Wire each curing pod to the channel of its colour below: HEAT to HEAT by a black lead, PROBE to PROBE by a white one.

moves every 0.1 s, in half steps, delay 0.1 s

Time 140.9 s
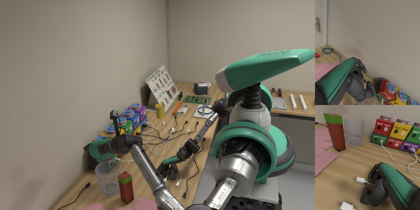C525 R506723495483589458408501539020t517522607i517569608m506543574r490540566l478539560e589660570 L440632449478546586593483533015t518474607i517432607m506457574r490460567l479461560e522628349

R503490511t500504500i500499500
hold
hold
hold
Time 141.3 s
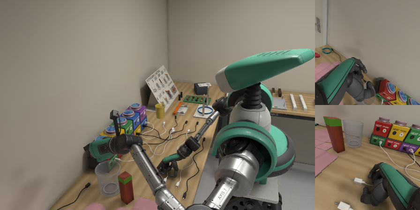C525 R506721497483589458408500538016t517525607i517569608m506543574r490540566l478539560e590658572 L440632449478546586593483533015t518474607i517432607m506457574r490460567l479461560e522628349

hold
R496504494500496500500t500501500i500497500
R494510490500492500500t500503500i500495500
R491512491500490500500
R492510494500490500500t500503500i500497500
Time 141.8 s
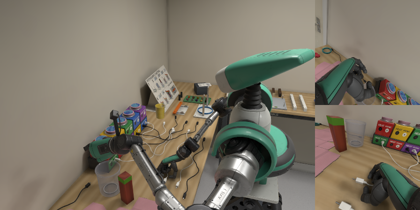C525 R506722495484589457406500535013t517527607i517565608m506543574r490540566l478539560e589659571 L440632449478546586593483533015t518474607i517432607m506457574r490460567l479461560e522628349

R496508495502490501500t500503500i500498500
R497508496500492500500
R499508497500494500500t500500499i500497499
R500510500t500504498i501494497m500500498r500500498l500500498
